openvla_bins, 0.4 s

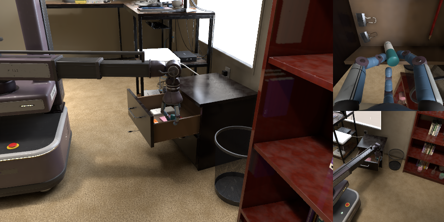R 27 39 1266, -1 90 43, 99 6 -10, 34, tips 0 -13 146, 23 15 150, -29 17 147. Camera 675, 1 -90 -43

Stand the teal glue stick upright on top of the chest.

128 99 114 128 128 128 34 128 128 128 128 128 128 128 128 128
